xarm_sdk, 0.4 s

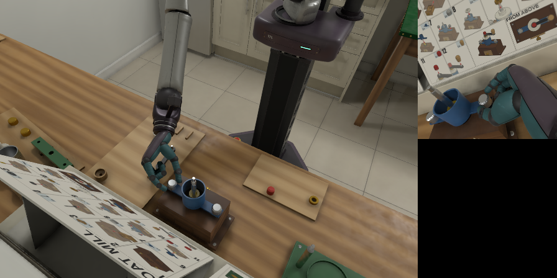R 693 -44 103, 33 80 -50, 93 -38 1, 16, tips 15 26 124, 15 69 125, 6 43 73, -10 41 63, -22 39 58. Base. Camera 1005 242 730, -58 -33 -74, -52 85 3
arm.set_servo_cartesian([693.4, -43.7, 102.8, 179.4, -60.3, 68.4])
arm.set_gripper_position(137)
arm.move_thumb(14.5, 25.6, 124.2)
arm.move_index(15.1, 69.0, 125.1)
arm.move_middle(6.4, 43.3, 72.9)
arm.move_ring(-9.8, 41.5, 63.3)
arm.move_little(-21.6, 39.3, 57.9)
base.move(0.0, 0.0, 0.0)

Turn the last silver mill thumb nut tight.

arm.set_servo_cartesian([695.2, -43.1, 102.5, 179.8, -60.0, 92.8])
arm.set_gripper_position(138)
arm.move_thumb(14.0, 25.6, 124.0)
arm.move_index(15.0, 68.6, 125.1)
arm.move_middle(6.2, 42.8, 73.7)
arm.move_ring(-9.8, 40.6, 65.0)
arm.move_little(-21.5, 39.6, 59.3)
